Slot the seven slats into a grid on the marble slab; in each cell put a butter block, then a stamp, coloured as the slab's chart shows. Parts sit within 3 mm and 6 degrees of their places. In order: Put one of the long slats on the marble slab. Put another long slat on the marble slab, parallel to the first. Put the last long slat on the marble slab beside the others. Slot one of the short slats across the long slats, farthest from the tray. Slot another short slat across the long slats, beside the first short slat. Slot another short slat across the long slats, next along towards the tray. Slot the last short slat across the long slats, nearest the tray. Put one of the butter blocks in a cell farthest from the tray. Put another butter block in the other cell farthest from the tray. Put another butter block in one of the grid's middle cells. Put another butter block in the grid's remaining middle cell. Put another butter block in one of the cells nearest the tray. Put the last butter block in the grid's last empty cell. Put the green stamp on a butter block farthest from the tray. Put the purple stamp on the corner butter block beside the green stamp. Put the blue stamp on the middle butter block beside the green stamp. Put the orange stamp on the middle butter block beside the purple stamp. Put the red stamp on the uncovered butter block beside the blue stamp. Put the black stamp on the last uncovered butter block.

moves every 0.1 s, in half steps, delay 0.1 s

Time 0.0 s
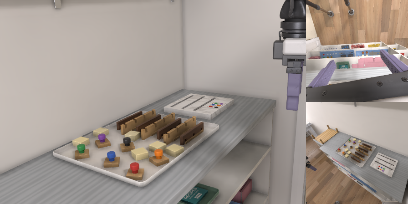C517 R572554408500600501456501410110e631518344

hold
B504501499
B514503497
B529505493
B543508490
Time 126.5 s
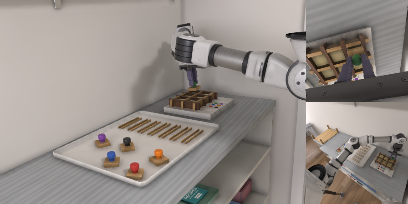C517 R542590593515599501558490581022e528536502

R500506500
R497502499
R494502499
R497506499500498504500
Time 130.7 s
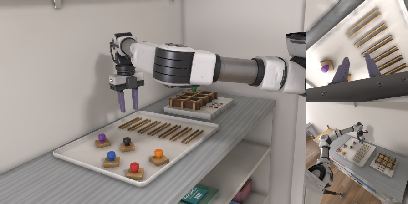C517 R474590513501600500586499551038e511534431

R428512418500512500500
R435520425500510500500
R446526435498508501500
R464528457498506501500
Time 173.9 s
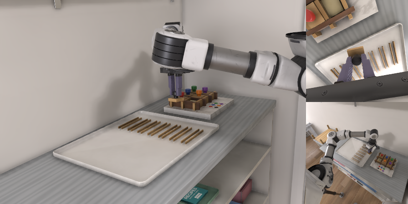C517 R520584540500599488568491427022e511528457

R561502584498480501500
R556512576497482499500
R549522564497484499500
R531528542499490498500
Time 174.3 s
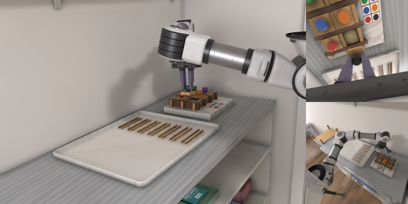C517 R533585557502599486578490438022e516527477

R516524523500494500500
R505514509
hold
hold
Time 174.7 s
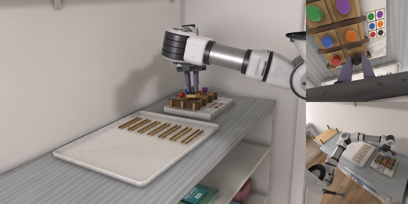C517 R538590563503599485581489443022e518530484

hold
R500506500
R500512500
R500512500
R498506501
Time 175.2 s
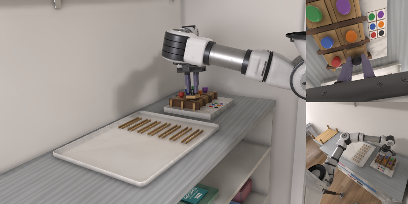C517 R538591564503599485581489442022e518530484

R499504503
R499504506
R499506503503500501500
R499508498510500501500
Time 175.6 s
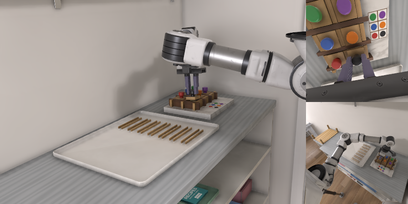C517 R537592564503599485581489442022e518531484

R499512494518500503500
R500514493522500505500
R501510494515500502500
hold
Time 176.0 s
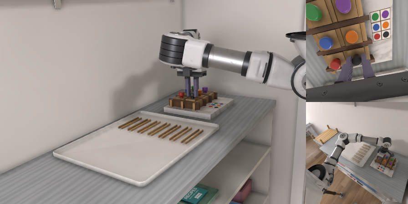C517 R537594563501600496581497442022e515532478

hold
R500500500500500500516
hold
hold
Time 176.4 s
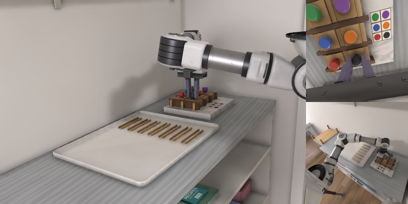C517 R538595563501600499581499442022e515532476

hold
hold
hold
R500482500
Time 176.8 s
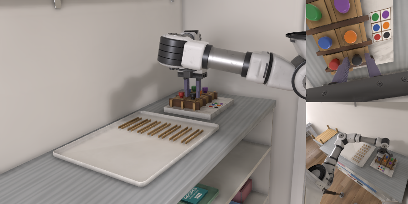C517 R538595563501600499581499442038e515532476

R501462497
R504438495
R506422491e505472492
R516412476e505464485
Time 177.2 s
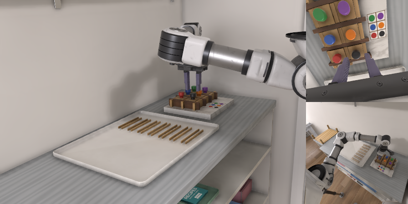C517 R538585562501600499581499442038e515529475

R525416461
R534430448
R535448446
R530466453
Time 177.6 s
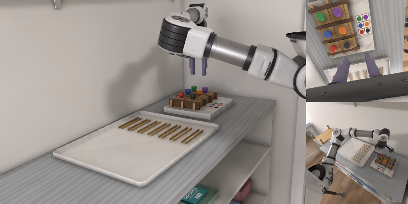C517 R543569554500600499581499442038e516521470

R522482467
R511492484
hold
R500500500
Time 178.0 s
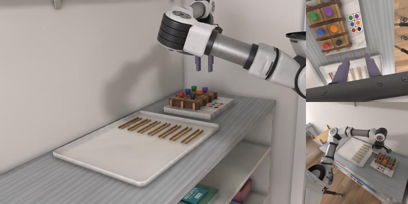C517 R547565548501600499581499442038e516518465

hold
hold
hold
hold
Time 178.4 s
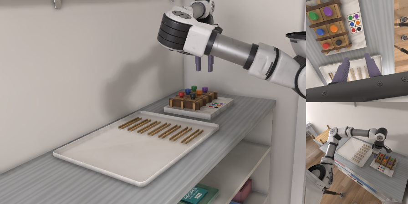C517 R547565548501600499581499442038e516518465

hold
hold
hold
hold
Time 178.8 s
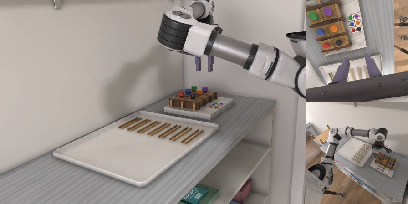C517 R547565548501600499581499442038e516518465

done
